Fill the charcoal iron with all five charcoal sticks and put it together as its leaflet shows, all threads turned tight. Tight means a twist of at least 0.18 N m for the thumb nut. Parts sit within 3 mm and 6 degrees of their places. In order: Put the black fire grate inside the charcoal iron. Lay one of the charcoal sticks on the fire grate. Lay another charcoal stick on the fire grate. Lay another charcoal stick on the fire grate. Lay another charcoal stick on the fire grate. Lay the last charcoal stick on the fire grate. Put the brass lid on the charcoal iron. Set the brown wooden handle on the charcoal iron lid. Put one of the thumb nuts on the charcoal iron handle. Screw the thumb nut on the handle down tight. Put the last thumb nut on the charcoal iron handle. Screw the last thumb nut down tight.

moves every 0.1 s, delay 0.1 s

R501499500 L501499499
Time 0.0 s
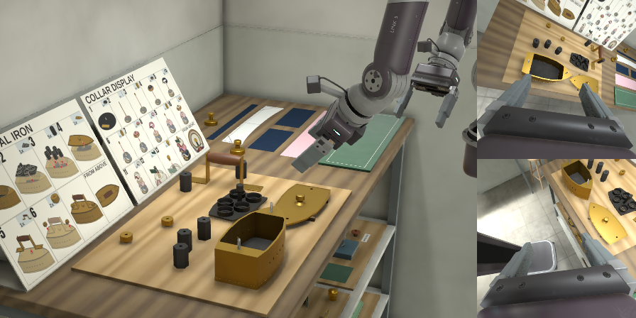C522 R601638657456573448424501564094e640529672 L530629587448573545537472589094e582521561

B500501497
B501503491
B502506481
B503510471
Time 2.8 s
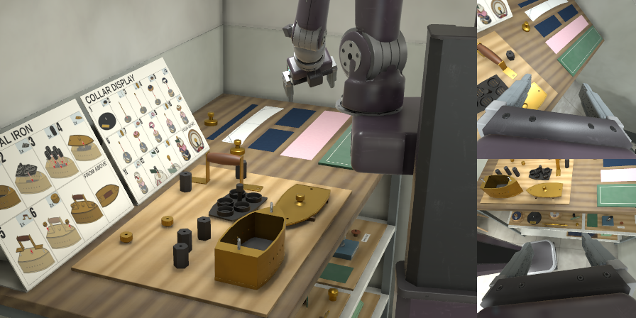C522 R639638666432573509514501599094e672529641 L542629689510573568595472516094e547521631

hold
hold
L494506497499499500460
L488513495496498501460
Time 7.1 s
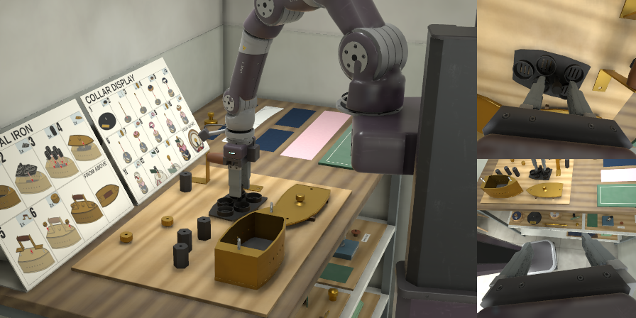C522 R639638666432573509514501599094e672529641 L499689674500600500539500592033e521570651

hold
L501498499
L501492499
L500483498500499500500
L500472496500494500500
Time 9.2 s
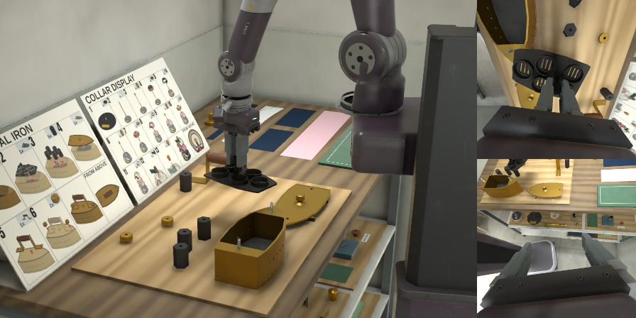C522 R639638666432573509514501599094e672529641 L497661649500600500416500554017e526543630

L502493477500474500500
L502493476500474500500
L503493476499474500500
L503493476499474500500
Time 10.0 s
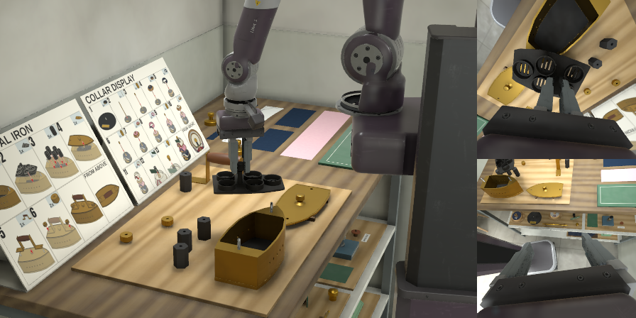C522 R639638666432573509514501599094e672529641 L499657629500600500403500476017e528537618

L505496476500474500500e500495488
Re501499501 L506497476500475500500e496495489
Re500500499 L506498477499475500500e494494489
L506499477499474500500
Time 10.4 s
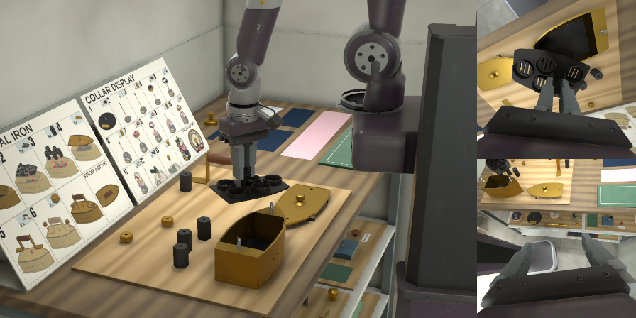C522 R639638666432573509514501599094e672529642 L501656618500600500420500440017e528534612

L506500477500474500500
L507504477500474500500
L508508477500476499500
L507515479500480499500
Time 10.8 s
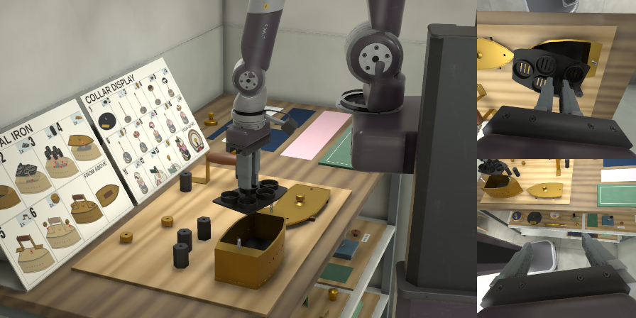C522 R639638666432573509514501599094e672529641 L503657608499600500450500414017e527534607

L505520483500485500500
L503518490500492500500
L502512496500497500500
L501505499e499507500
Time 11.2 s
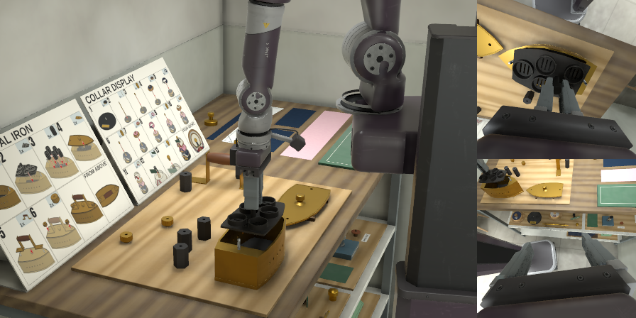C522 R639638666432573509514501599094e672529641 L505665601500600500471500404017e522540602

Le502503501
L501498500
hold
L501499500
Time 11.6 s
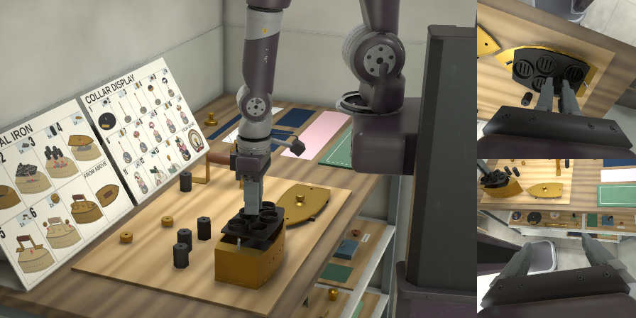C522 R639638666432573509514501599094e672529641 L506667601500600500472500404017e521542602

L500502499
L500506499501499501500
L500508499
L500508499
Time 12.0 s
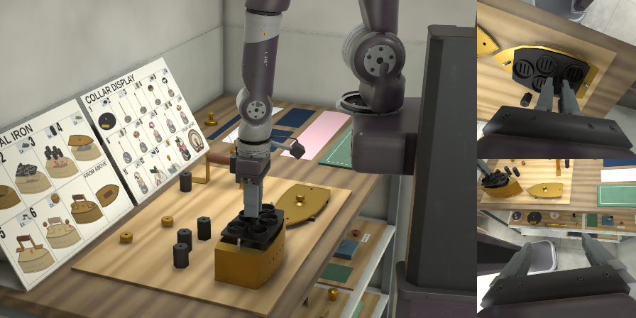C522 R639638666432573509514501599094e672529641 L505669601499600501472500404017e521544601

L501509499
L501510499
L501512500
L501515500
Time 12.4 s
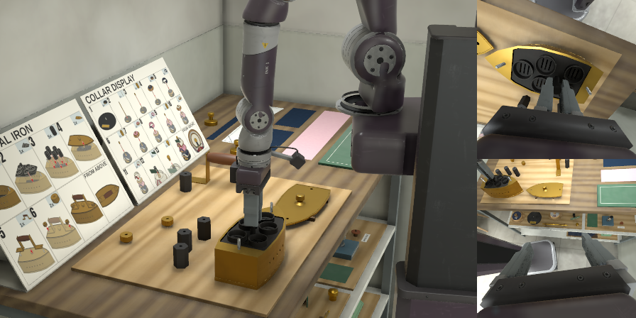C522 R639638666432573509514501599094e672529641 L505674600499600501473500404017e519549601

L501519500
L501521499
L501516499
L501509500
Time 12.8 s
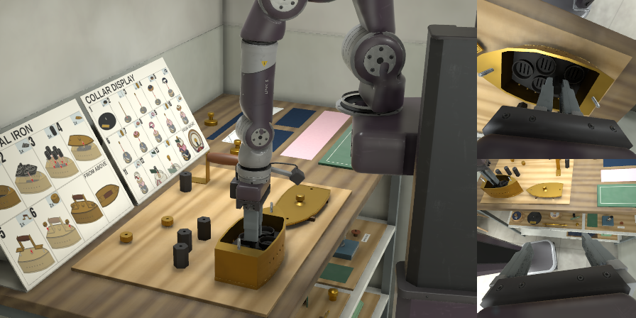C522 R639638666432573509514501599094e672529641 L505684601499600501473500404017e518558601

hold
L501499500
hold
hold
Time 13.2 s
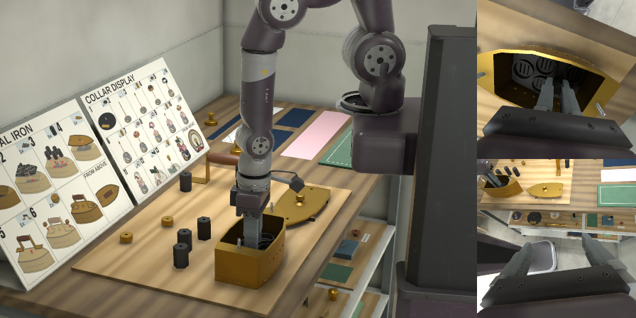C522 R639638666432573509514501599094e672529641 L505687601499600501473500404017e518561601

L500499499500500500533
hold
hold
hold
L501498500
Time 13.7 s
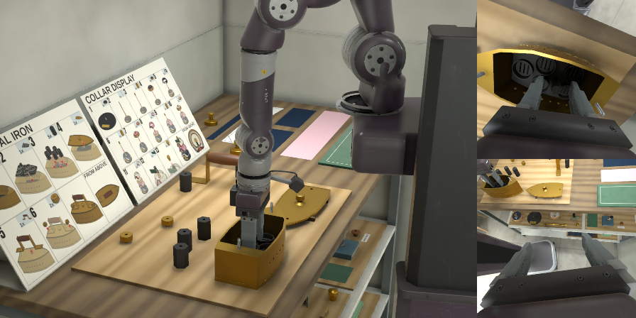C522 R639638666432573509514501599094e672530641 L505686600499600501473500404050e517561601

L501489500
L500479502
L495470514500496500500
L488467529501491499500
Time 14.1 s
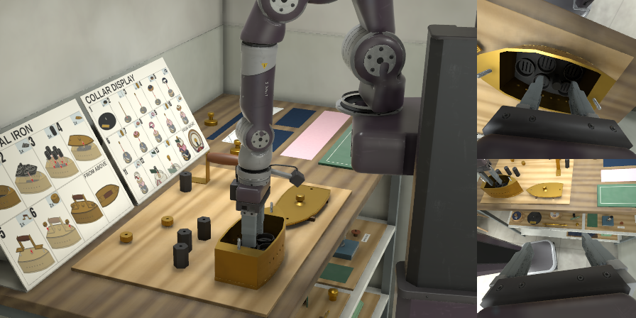C522 R639638666432573509514501599094e672530641 L505682601499600501473500404050e518556601

Re500500499 L482477543502482499500e484478532
Re500500498 L477488553502473499500e480490538
L474497557503469498500
L474500558504466498500
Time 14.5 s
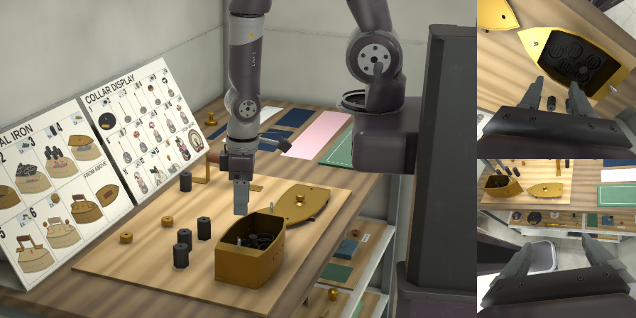C522 R639638666432573509514501599094e672530641 L498672618499600502498502400050e510546615

L474501558504465498500
L474501559504465497500
L475501559504466497500
L474501558504466497500
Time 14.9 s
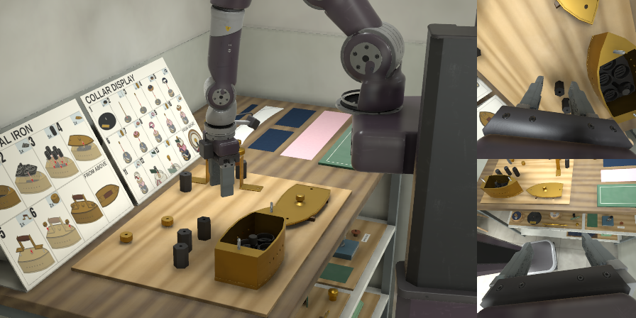C522 R639638666432573509514501599094e672530641 L487673643501600506547505412050e503549632

L474502559504465497500
L474502559503465496500
L475503558503466496500
L476504557503468496500
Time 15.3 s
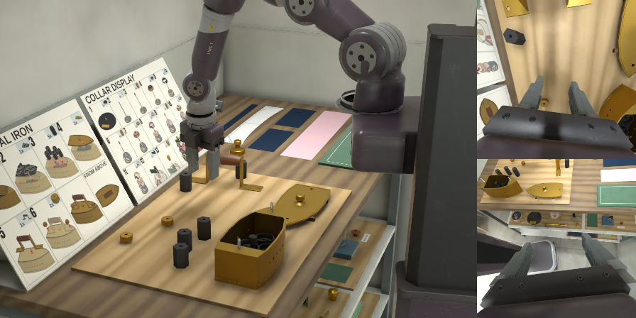C522 R639638666432573509514501599094e672530640 L476674669502599511585504447050e502555645

L479507552503476497500
L482509545503484498500
L488510532502492499500
L493510518501497500500
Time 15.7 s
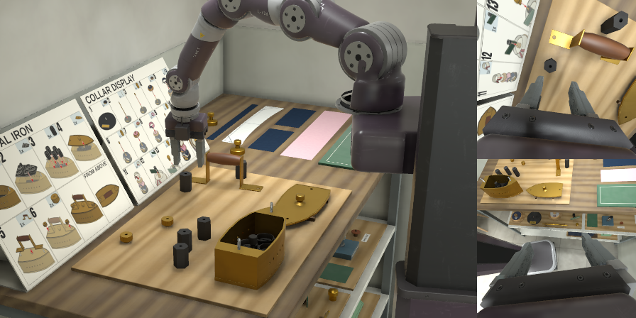C522 R639638666432573509514501599094e672530640 L467677691503599514598500481050e502569653

L497506507501499501500
hold
L501499499
hold
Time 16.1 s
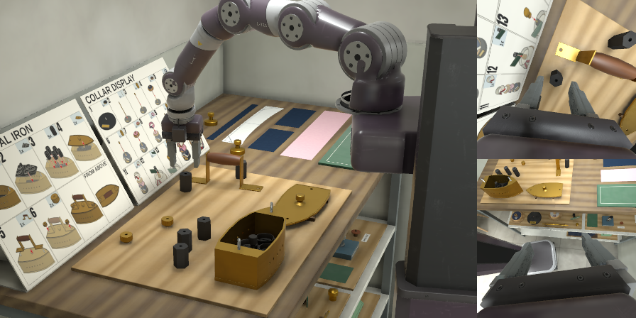C522 R639638666432573509514501599094e672530640 L465680696503599515599500483050e502575655

L501500500
L500504501
L500509501
L501516501
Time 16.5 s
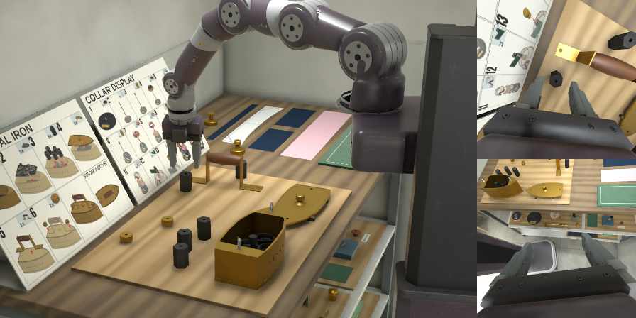C522 R639638666432573509514501599094e672530640 L465681696503599515599500483050e502576656

L501519502
L501515502
L501509501
hold
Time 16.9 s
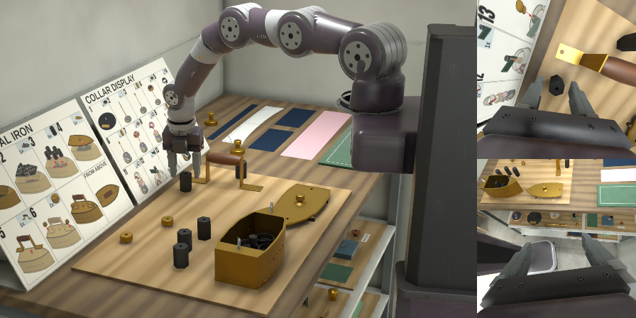C522 R639638666432573509514501599094e672530640 L465689698503599515599500483050e502584656

hold
hold
L501499499
L501499499500500500471
